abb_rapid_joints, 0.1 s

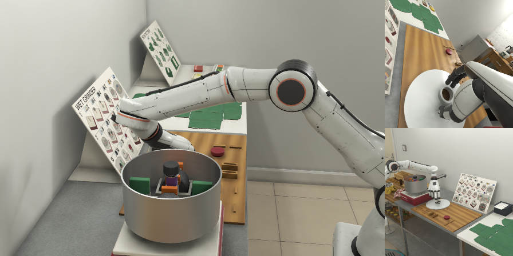R joints 0 43 69 -66 107 92, 678 -123 838, 0 0 -100, -49 -87 0, 69, tips 21 21 176, 34 112 178, 9 112 178, -14 57 94, -31 56 85. Torso joints 398. Base. Camera 264 991 1541, 27 -87 -41, -95 -30 1
MoveAbsJ [-0.4,43.0,69.4,-65.8,107.2,92.4], vmax, fine, tool0;
g_MoveTo 69.4;
Set_thumb [21.1,21.2,176.2];
Set_index [34.0,111.7,178.0];
Set_middle [8.9,112.2,177.9];
Set_ring [-14.0,56.9,93.7];
Set_little [-30.6,55.5,84.6];
Set_torso [398.4];
Set_base [0.0,0.0,0.0];

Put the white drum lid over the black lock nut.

MoveAbsJ [-0.4,42.9,69.5,-65.8,107.1,92.4], vmax, fine, tool0;
g_MoveTo 65.5;
Set_thumb [21.1,24.3,176.2];
Set_index [34.0,108.7,178.0];
Set_middle [8.9,109.2,177.9];
Set_ring [-14.1,56.9,93.7];
Set_little [-30.3,55.5,84.7];
Set_base [-0.1,-0.1,0.0];
